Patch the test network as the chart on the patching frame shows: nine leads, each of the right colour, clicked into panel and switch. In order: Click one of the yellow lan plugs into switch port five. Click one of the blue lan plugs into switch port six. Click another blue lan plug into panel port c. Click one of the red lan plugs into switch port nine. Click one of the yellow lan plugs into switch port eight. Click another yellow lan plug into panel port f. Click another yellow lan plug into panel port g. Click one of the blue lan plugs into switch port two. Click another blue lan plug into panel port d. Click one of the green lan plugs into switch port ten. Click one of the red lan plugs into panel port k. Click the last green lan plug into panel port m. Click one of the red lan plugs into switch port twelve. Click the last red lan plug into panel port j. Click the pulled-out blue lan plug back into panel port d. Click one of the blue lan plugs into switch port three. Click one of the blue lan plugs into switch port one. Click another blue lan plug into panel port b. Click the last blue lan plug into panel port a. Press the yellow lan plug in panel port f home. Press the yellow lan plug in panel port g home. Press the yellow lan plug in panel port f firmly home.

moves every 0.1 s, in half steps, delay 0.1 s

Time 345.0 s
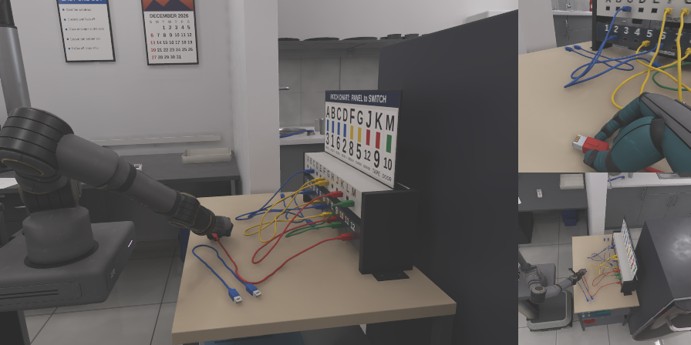C514 R470600468474575561592500539004t513527604i513550605m505536562e416521380

R503482500t500507498i500495498m500500497
R506460500500502500500i500494499
R523430499503512500500m500500497
R546410498504526502500t501506499i501493498
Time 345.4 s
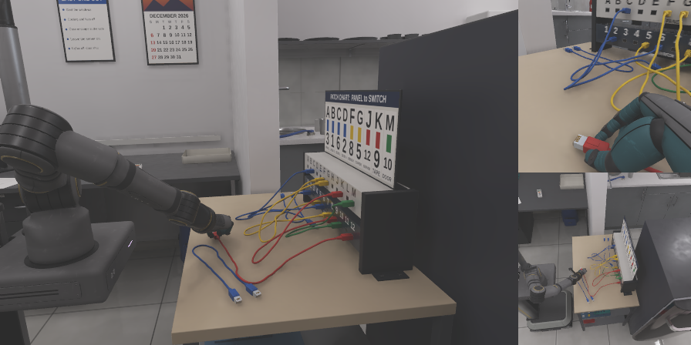C514 R470598468474575561592500538004t513527604i513550605m505537558e415519381

R574402497506540500500
R592406497508552501500m500500498
R605410497510560499500t501508498
R610414495510564499500t501509497i501492497m500501498
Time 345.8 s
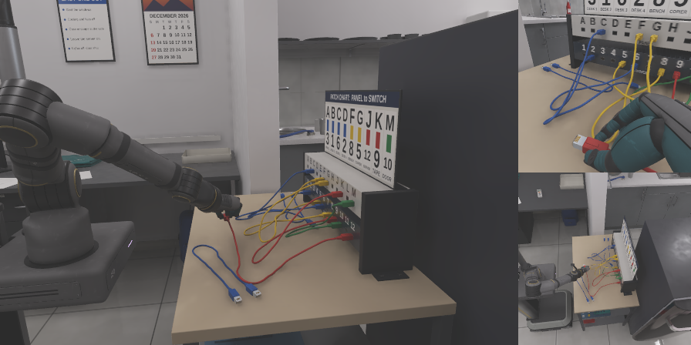C514 R480584468485574566598500522004t513527604i513549605m505537556e411510386

R605422497507566499500t501511497i502490497
R598432495506568498500t501512496i502489496m500501498
R586448492502570499500t501513496i502487496
R575460489499572498500t501514495i502486494e494440631
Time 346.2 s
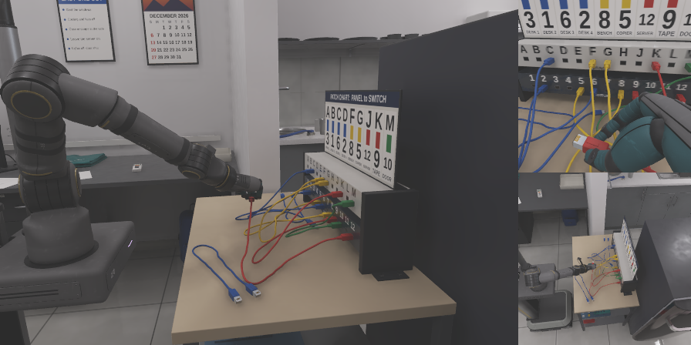C514 R499570467512571570598500482004t513528604i514550605m505538553e411497403

R565468486497572500500e493450638
R559470486494572500500e497468619
R556470486494572500500t502514495
R554476486494572502500
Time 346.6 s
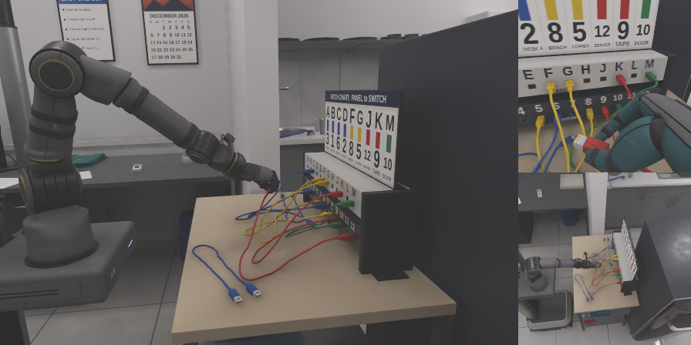C514 R509566465534571561587501451003t513528604i513549605m505538553e411492418

R549482484494572505500
R549488484494570508500
R551490485494570511500
R554490486495570510500
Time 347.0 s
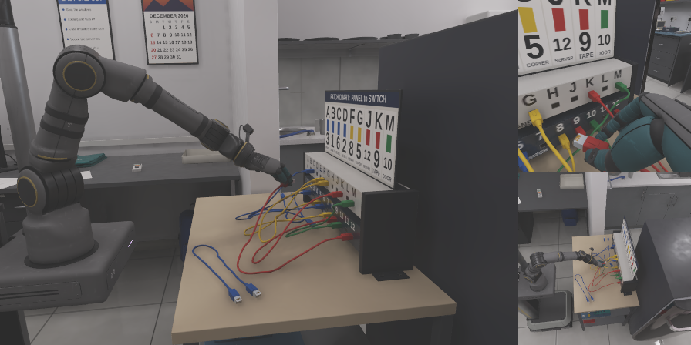C514 R518562462554573542562500422003t513528604i513549605m505538553e417493425

R559494489495570510500
R565502489497566508500
R569516494498552507500
R570530498498538504500
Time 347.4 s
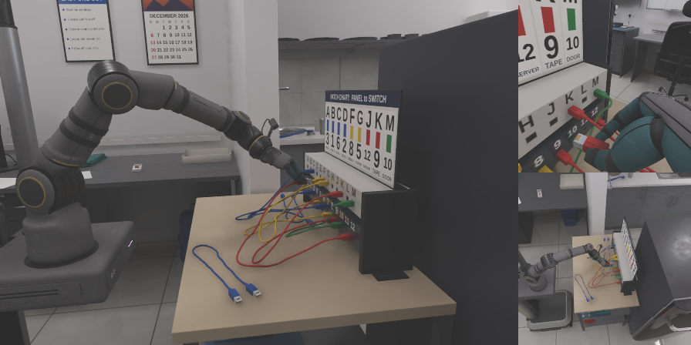C514 R528560460561577519529501404003t514528604i513549605m505538553e431502429

R558534500498522501500
R544530502
R526518499
hold
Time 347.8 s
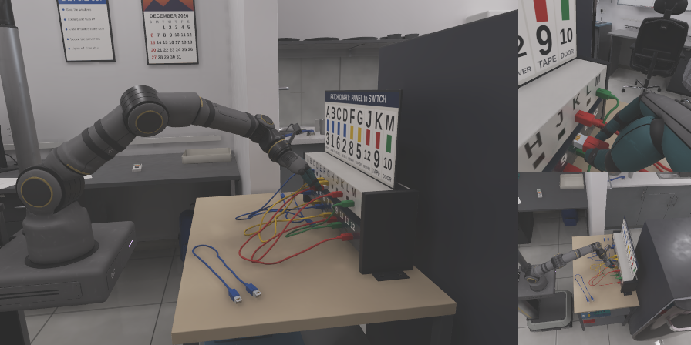C514 R538565459562578508513500401003t514528604i513549605m505538553e441514436

Rt501509497i502491497
R502500499t500505499i501494499
Rm500500501
hold
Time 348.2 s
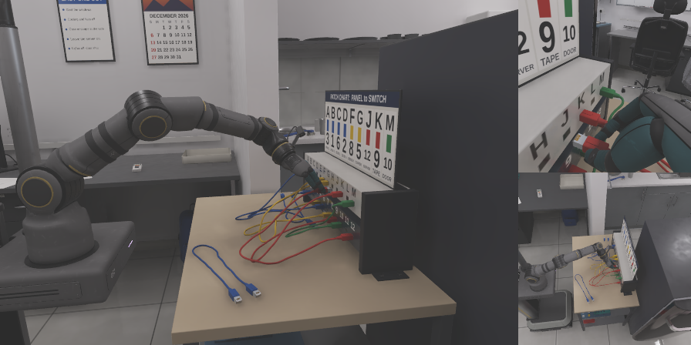C514 R539566459562578508512500401004t513527604i513550606m505538553e442516437

hold
hold
hold
hold
hold
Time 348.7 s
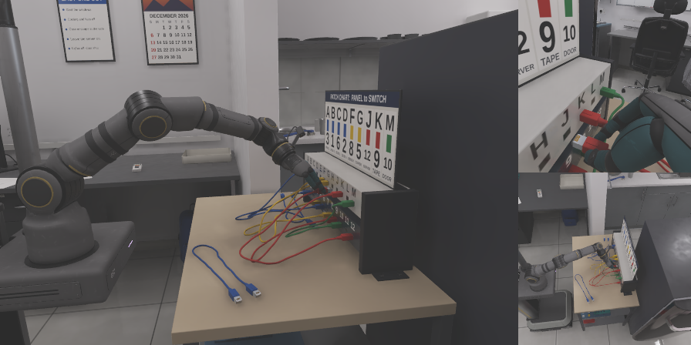C514 R539566459562578508512500401005t513527604i513550606m506538553e442516437

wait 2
R499498498
R495498497 B503501500
R488498495 B506501500
R483500493 B508501500
R478500490 B510502501
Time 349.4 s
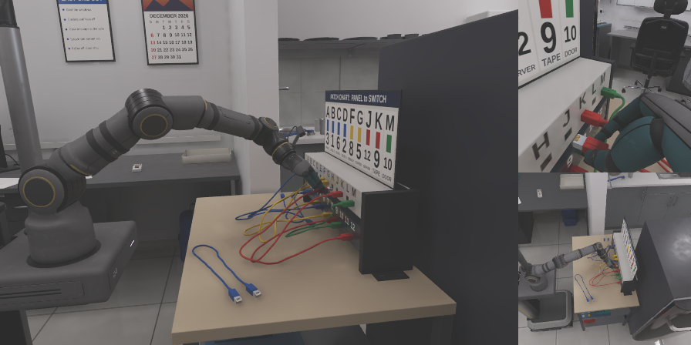C514 R540566460562578508512500401005t513527604i513550606m506538553e443515437

R471500488 B512502501
R470500489 B514503501
R466500485 B515503500
R463498484t502507498 B515503500
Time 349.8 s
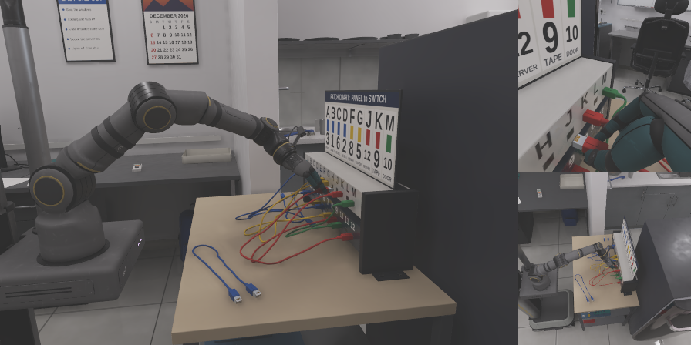C514 R540566460563578508513500401005t513527604i513550606m506538553e445511436

R463500484 B515502501
R462500483t501508498i501493497 B515503501
R464500486500502503500i501492497 B515503501
R465500487 B514503500
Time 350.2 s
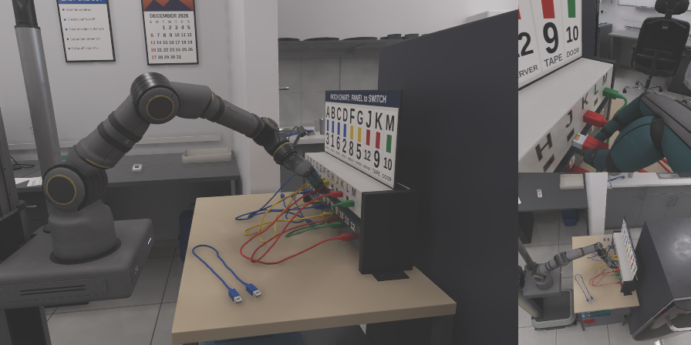C514 R540566460563578508513500401004t514527604i513550605m506538553e447507436

R470500489 B512502500
R475498490t501506498i501494498 B509501500
R481498490 B506501501
R486498493 B504501500
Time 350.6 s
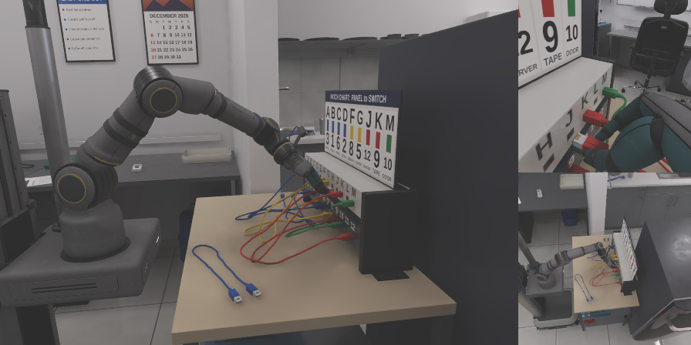C514 R540566459562578508512500401004t514527604i513550605m506538554e449503436

Rt500506498
hold
hold
hold
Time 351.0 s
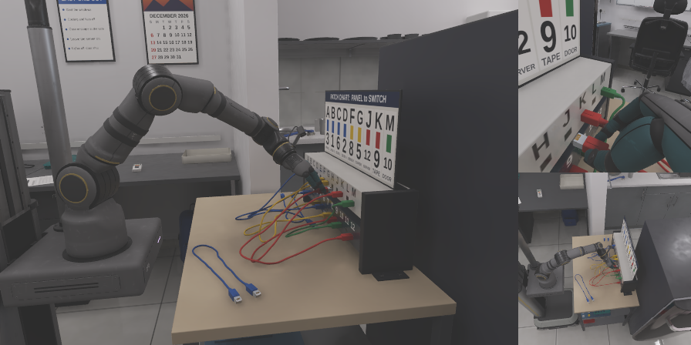C514 R539566459562578508512500401005t514527604i513550605m506538554e448502436

hold
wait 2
R504498499498502504500
R509498498494504511500
R513498497492504515500
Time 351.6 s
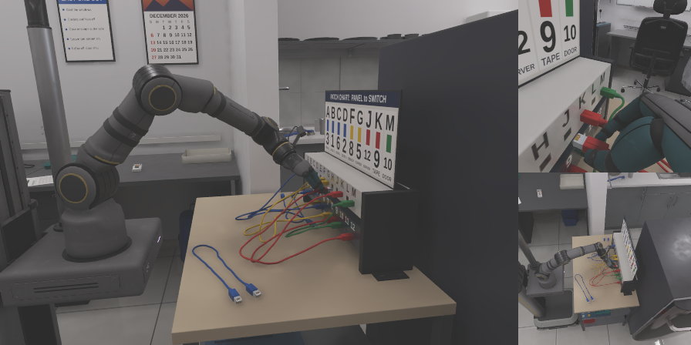C514 R539566459562578507512500401005t513527604i513550605m506538554e449503436

R513500497489504518500
R513500497492504515500
R511500498
R513500500
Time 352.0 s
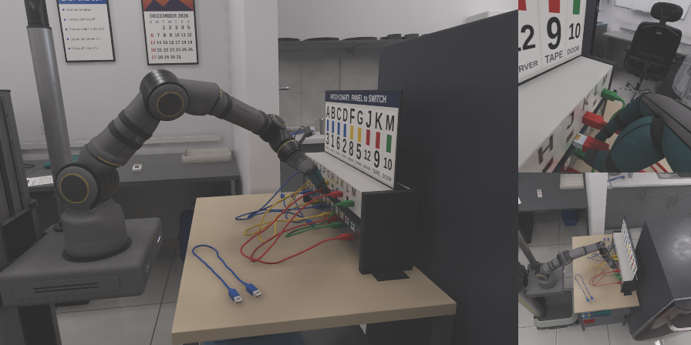C514 R541566459555584502510496401005t513527604i513550605m506538554e452506438

R511500498
R511500501502502499500
R508500501504506499500
R507500502506508500500
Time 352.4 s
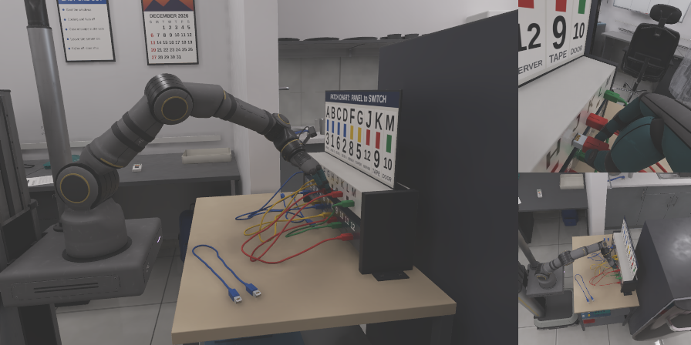C514 R543566459553585501509495401005t513527604i513550605m506538554e454508438

R507500502506510500500
R508498503506508500500
R510500502506508500500t502508498i501492497
R511500501504506499500t503509498i502490497
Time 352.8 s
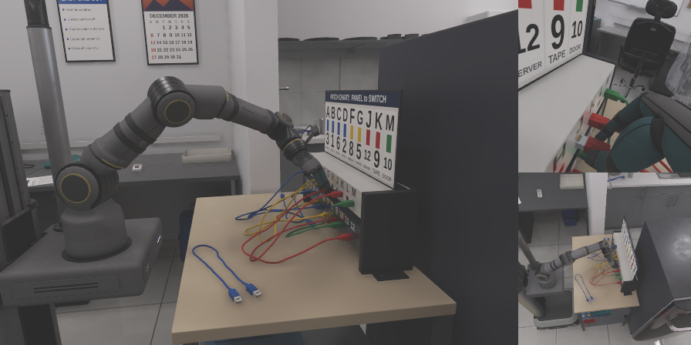C514 R544566459553585501504498400004t512527604i513550605m506538554e455509439

R511500501504506499500t503511497i502489496
Rt503512497i502488496m500500499
Rt503513496i502486495
Rt504514496
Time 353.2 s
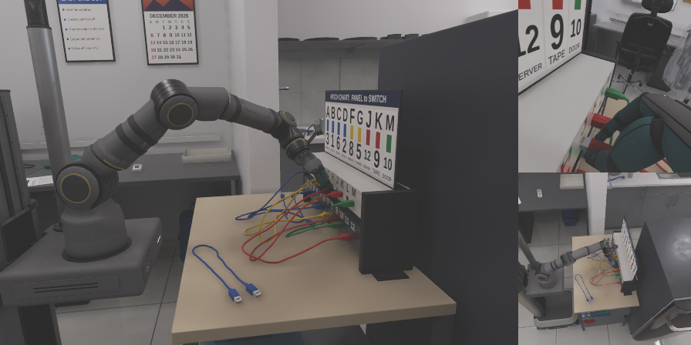C514 R545566460553585501501500400004t512528604i513550605m506538553e456511440

hold
hold
Rt505520492i504478490m500500501
R504500499503502500500t507532483i507468481
R506500500506504500500t508535479i509465476
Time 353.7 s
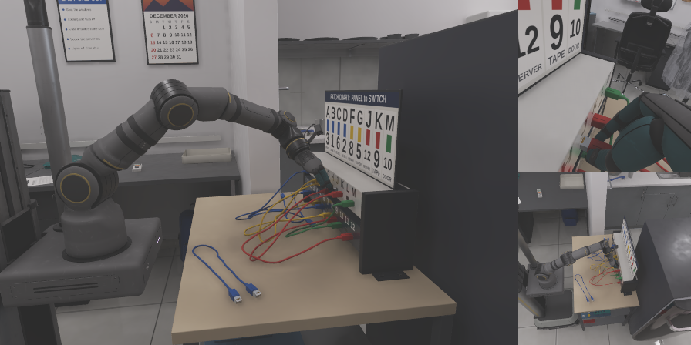C514 R545566460553585501501501400002t512529604i514550605m506538553e456511440

R508502501506506500500t508536479i508464476
R510502502506508500500t508535479m500500499
R511502501506508500500
R513500502506508500500
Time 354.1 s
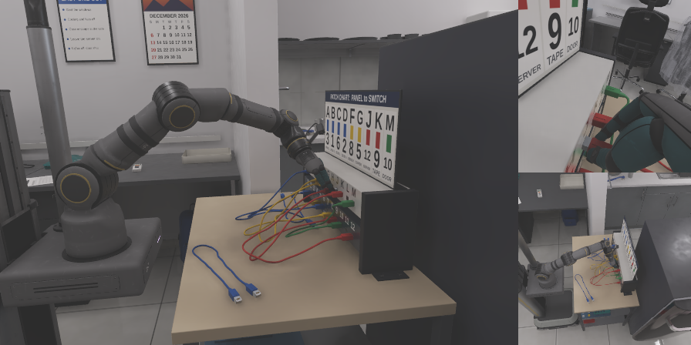C514 R545566460553585501497503400002t512530604i513550605m506538553e457512440

R515502503506506500500
R515502503506506500500
R517502504506506498500
R517504504506508498500
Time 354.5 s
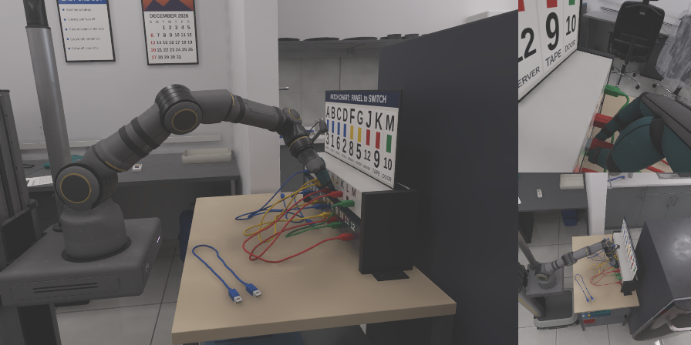C514 R546566460553585502493506400001t510530603i513550605m506538553e458513441

R520504504507508499500
R520504504506508500500
R521504506506508500500t512533481i509463476
R515504505504506499500
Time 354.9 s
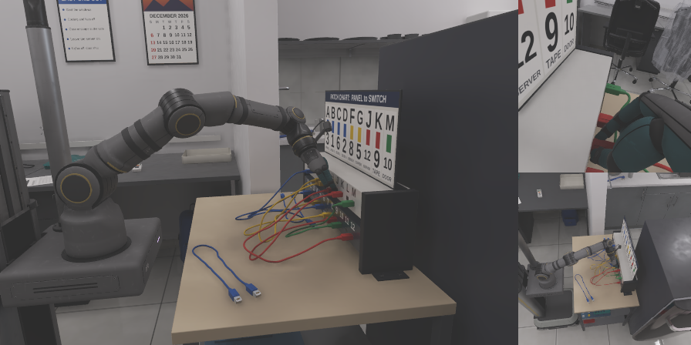C514 R548566460553585501488509401000t508531603i513550605m506538553e459516442

hold
Rt510533480i509463475
hold
hold
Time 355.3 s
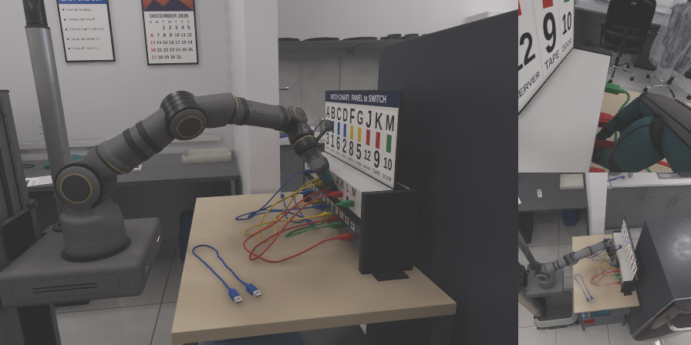C514 R548566460553585501486510402000t506532602i513551606m506538553e460517443

hold
R505506503t507521491i505475488
R501506502t501504499i501495499
R503506503t500499500i500501500
R501504502t500498500
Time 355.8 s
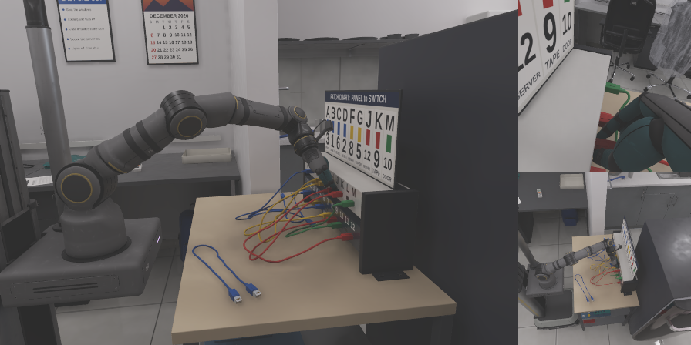C514 R548566461554584501486511402001t506532602i513553606m506538553e460517443

R482492497t501498500i500500499
R455478494t501497500i500501499
R424464489497498503500t502492501i500504499m500499502
R405458484494496505500t504492502m500500504
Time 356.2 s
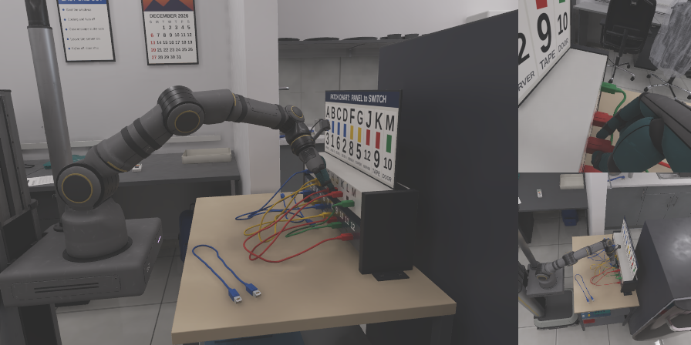C514 R545565460554584502486511402005t507529602i513556605m506538553e458514442

R412462483491496505500t504494502m500500506
R429472485t504497501i500500501m500500505
R457484490495500504500i500499500m500500505
Rm500500502
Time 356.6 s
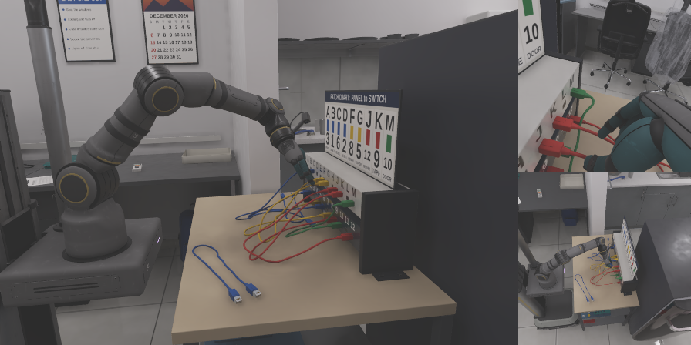C514 R532559458552585500488507401013t511522604i513559606m506537559e449503437

Rm500500502
hold
hold
Rm500500501 B500501500
B500507500
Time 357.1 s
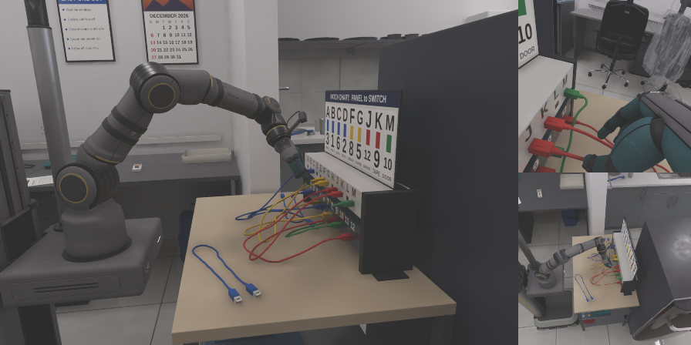C514 R530559458551586499488506401013t512522604i513558605m506537561e447501437

B500520500
B499534500
B499547499
B498556499
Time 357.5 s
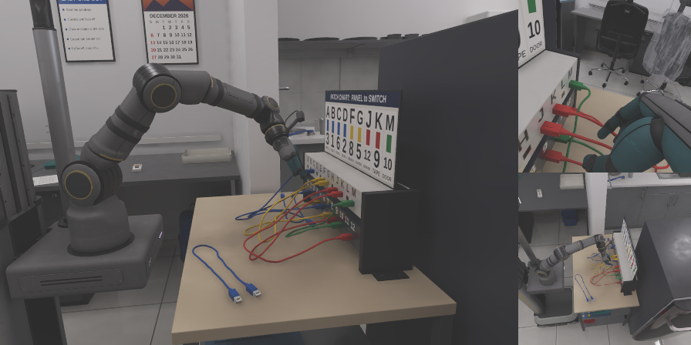C514 R529559467551586499488506401013t512522604i513558605m506537562e446501444

B498562499
B498564500
B499562500
B499557499
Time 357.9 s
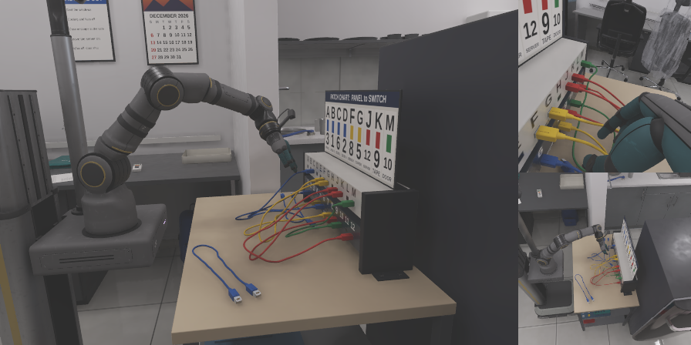C514 R525559493551586499488506401013t512522604i513558605m506537562e442501468

B499548499
B499535500
B499521500
hold
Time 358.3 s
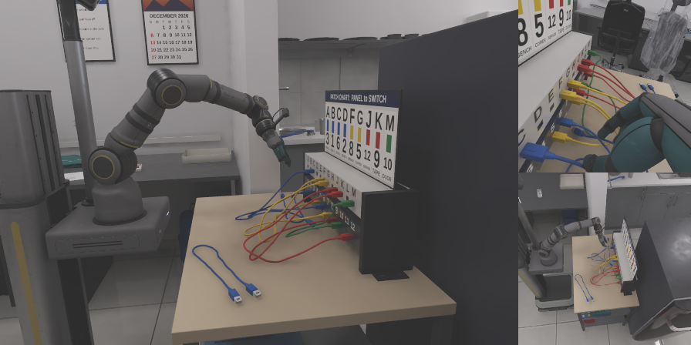C514 R523559511551586499488506401013t512522604i513558605m506537562e440501488

hold
hold
hold
hold
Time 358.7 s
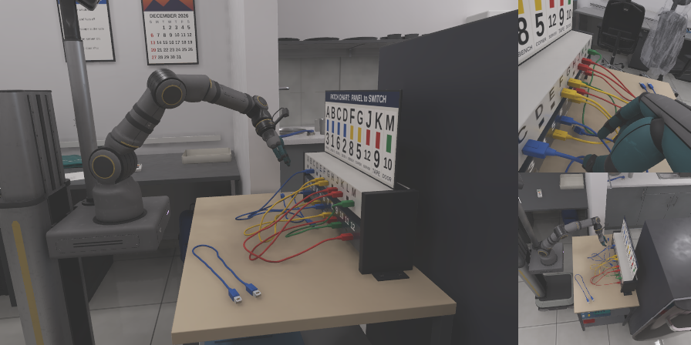C514 R522559511551586499487506401013t512522604i513558605m506537562e439501490

hold
R485506486500502503500
R469514474498504507500
R443528449496508514500
